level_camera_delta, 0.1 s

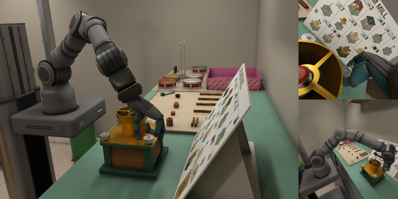R -19 289 614, -14 99 5, 94 15 -32, 23, tips 12 15 104, 13 65 105, 6 36 60. Base. Camera 1203, -2 29 96, 100 6 0

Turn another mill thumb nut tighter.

R500500500500500500498t501500501i500498500m500500502 B500500500
